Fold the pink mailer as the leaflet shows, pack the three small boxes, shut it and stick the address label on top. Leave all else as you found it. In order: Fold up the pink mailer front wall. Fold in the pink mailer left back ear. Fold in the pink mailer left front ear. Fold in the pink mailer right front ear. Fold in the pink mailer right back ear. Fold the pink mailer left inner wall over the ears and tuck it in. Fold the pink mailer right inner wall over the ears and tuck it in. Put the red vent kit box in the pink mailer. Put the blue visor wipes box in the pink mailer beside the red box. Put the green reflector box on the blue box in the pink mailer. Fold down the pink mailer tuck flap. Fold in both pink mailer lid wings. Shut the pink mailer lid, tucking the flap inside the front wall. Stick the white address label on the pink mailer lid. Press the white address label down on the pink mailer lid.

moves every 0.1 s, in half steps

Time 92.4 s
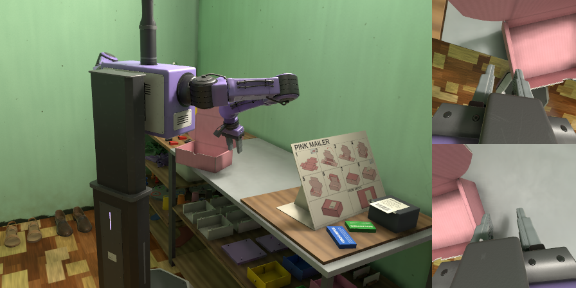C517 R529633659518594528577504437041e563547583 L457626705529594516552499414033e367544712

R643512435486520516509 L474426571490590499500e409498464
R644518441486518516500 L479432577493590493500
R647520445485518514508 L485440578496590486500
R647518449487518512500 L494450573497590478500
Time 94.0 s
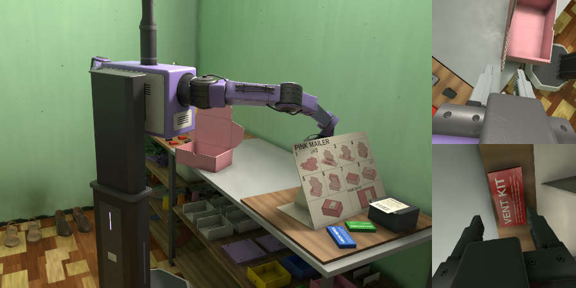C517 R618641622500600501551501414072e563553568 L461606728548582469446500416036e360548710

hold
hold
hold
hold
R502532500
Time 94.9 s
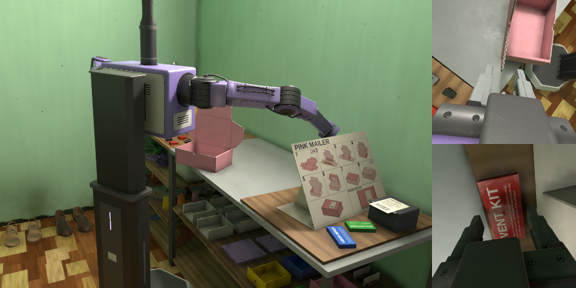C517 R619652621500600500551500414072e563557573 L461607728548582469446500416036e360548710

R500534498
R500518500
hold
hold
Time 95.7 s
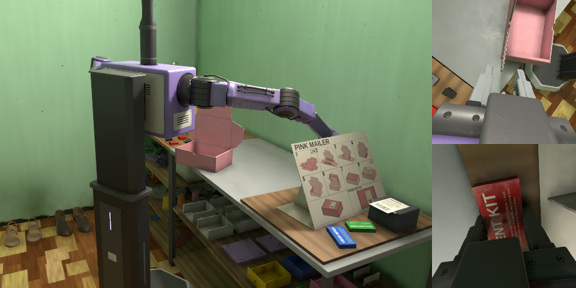C517 R619657621500600500551500414057e563559575 L461607728548582469446500416036e360548710

hold
R500498500
R500494500
R500480500
R500460498
R500444500e498478468
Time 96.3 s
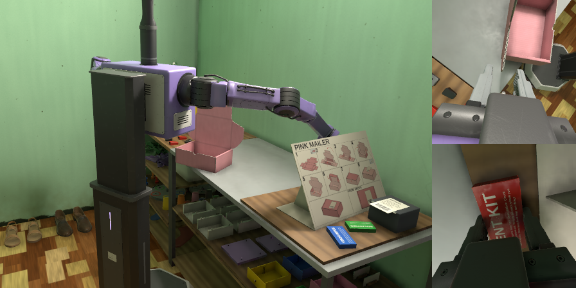C517 R619654621500600500551500414057e563558574 L461607728548582469446500416036e360548710

R500436500
R500446500
R500466500
hold
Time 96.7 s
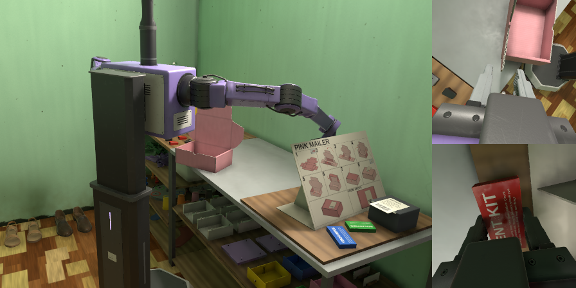C517 R619645621500600500551500414057e563554569 L461606728548582469446500416036e360548710

hold
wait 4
R500500498
hold
hold
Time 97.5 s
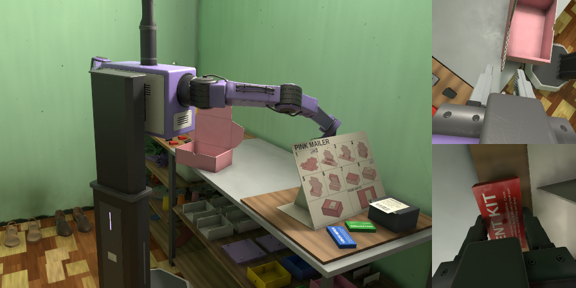C517 R619644620500600500551500414057e563554569 L461607728548582469446500416036e360548710

R469490508
R433482516
R394476526500498500500
R373476531
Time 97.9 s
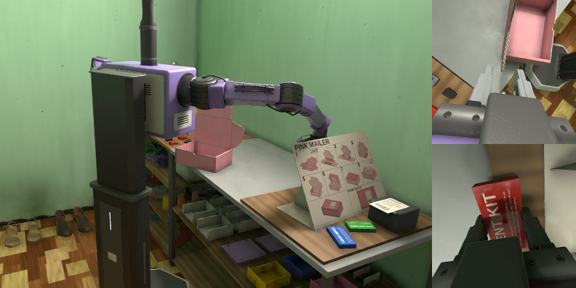C517 R607642624500600500551500414057e562552563 L461607728548582469446500416036e360548710

R359480538500496500500
R352482543e494500464
R349486548500496502500
R349486550500496502500
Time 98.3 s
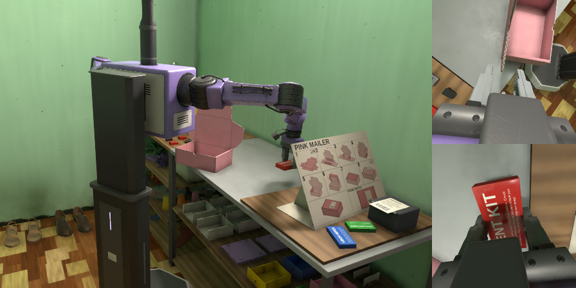C517 R582639631500600500553500415057e561551557 L461607728548582469446500416036e360548710

R349486550500494502500
R349486552500492500500
R349486556500492502500
R354486559500490502500e509482577 L500500500
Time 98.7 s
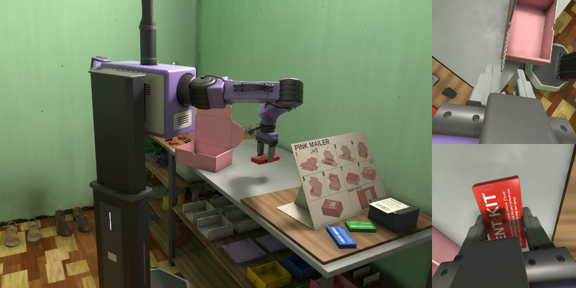C517 R555636641501600500557500418057e562548563 L461607728548582469446500416036e360548710

R354486563500490502500e507480594
R357484567500486502500e501480609
R357484573500484502500e492474624
R360484577500482502500e481480633
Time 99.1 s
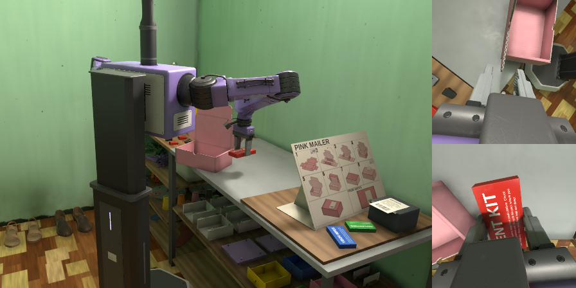C517 R530633653500600500564500423057e563544581 L461607728548582469446500416036e360548710

R363486582500480502500e470484638
R367488588500478502500e458490638
R372494595500476502500e442498642
R377500601500474500500e431510637
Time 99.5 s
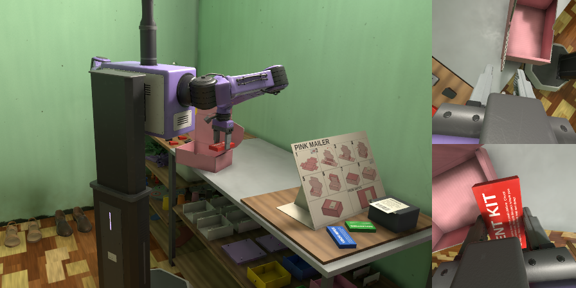C517 R508632669500600499573499432057e556542606 L461607728548582469446500416036e360548710

R380510609502474500500e422518628
R384520608502476502500e411528619
R393528605502482502500e411538601
R408534593502486502500e413548585
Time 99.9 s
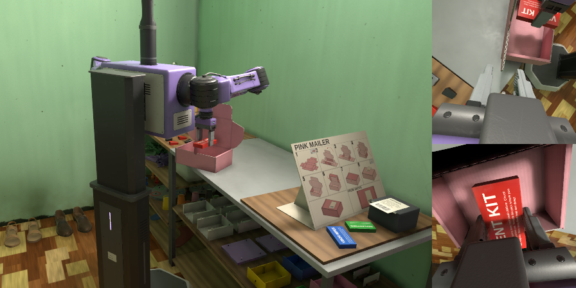C517 R488635687500600500582499442057e541546627 L461607728548582469446500416036e360548710

R435554566502490502500
R460576539
R484592518
R495592509e477558511
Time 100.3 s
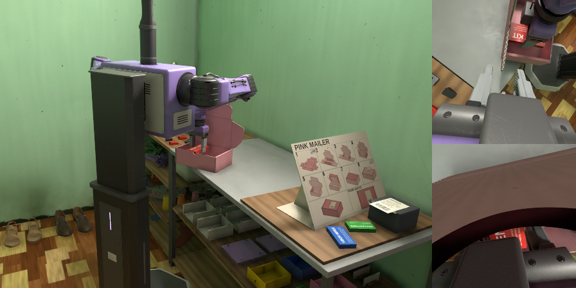C517 R481648694500600500584500445057e530555636 L461607728548582469446500416036e360548710

R500574502e485550506
R500552500e492536501
R500534500e494524501
R502526500
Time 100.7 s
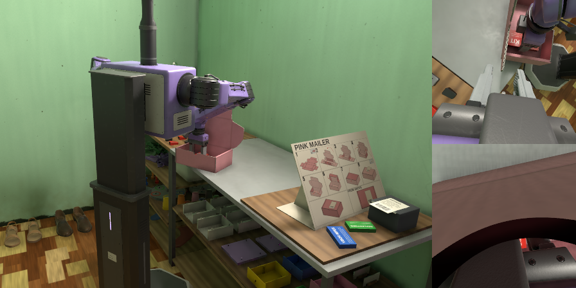C517 R481658694500600500584500445057e528562637 L461607728548582469446500416036e360548710

R500516500
R500508500500500500514
hold
hold
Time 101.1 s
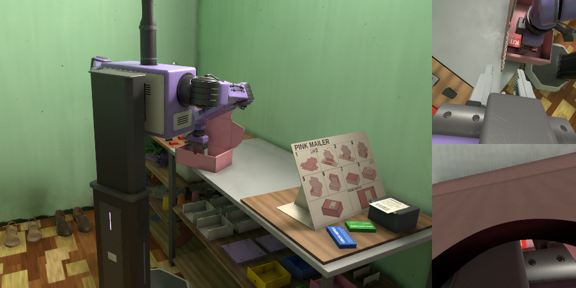C517 R481659694500600500584500445071e527564637 L461607728548582469446500416036e360548710

hold
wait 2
R500462500
R502422500e518450496
R504392500e525434491
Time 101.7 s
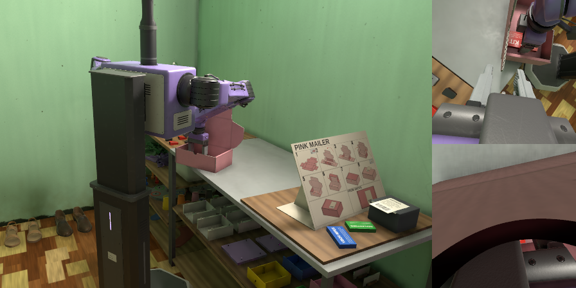C517 R481654695500600500584501445071e529560637 L461607728548582469446500416036e360548710

R509390493e530436484
R526396477e539436473
R546404460e557434453
R568408442498498500500e571436433
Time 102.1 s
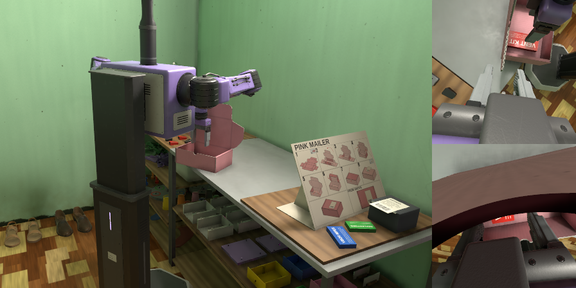C517 R485635691500600501584501445071e536548632 L461607728548582469446500416036e360548710

R584410428e579440414
R595416416498496500500e581444396
R600420410e577452382
R604424407498496500500e570462371
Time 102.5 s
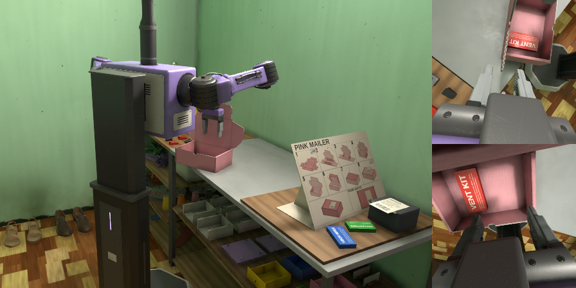C517 R501620678500600501585501447071e550538615 L461607728548582469446500416036e360548710

R606428405e562474360
R607434401498496498500e551484353
R609438399498496498500e539496349
R609442397e526506344
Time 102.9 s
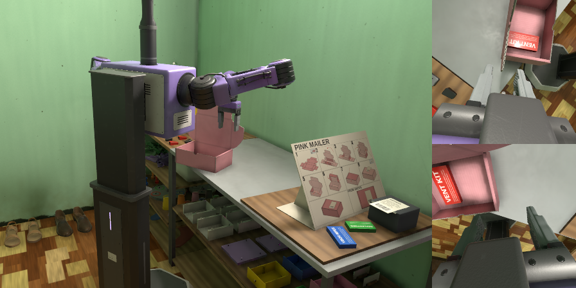C517 R519607661500600501586501449071e560535589 L461607728548582469446500416036e360548710

R607444395498496500500e514522341
R606446393498496500500e500536347
R606450391496494500500e489548354
R606454389496494498500
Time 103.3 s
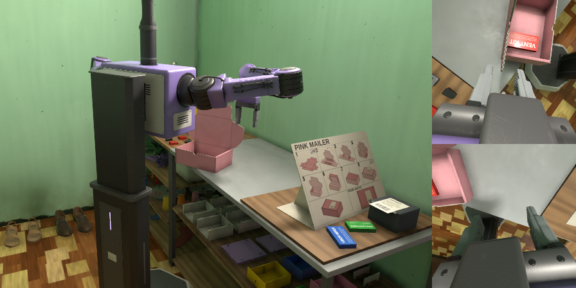C517 R538597642499600502587501451071e561540561 L461607728548582469446500416036e360548710

R606456389496494498500
R604460387498494498500
R603462385498492500500
R603466381498492500500
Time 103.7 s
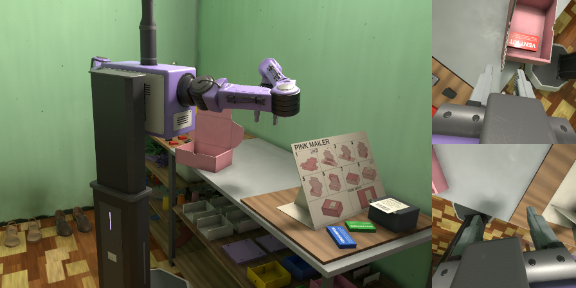C517 R556590623500600502589501455071e554553540 L461607728548582469446500416036e360548710

R601468378498492500500
R598472376496492498500
R596476374496490498500e456530451
R594482370496488498500e454512449
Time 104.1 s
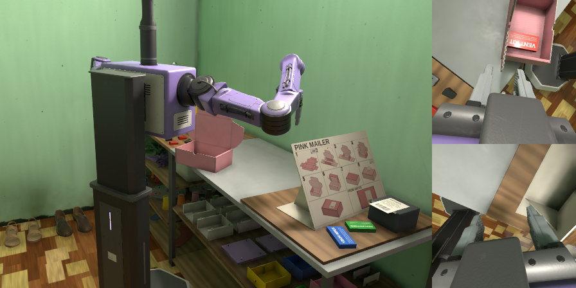C517 R573584601500600501591501460071e546563529 L461607728548582469446500416036e360548710

R589488367498488500500e452494447
R585496361498486500500e452490451
R576504358498484500500e453488455
R568516353498482498500e449490456
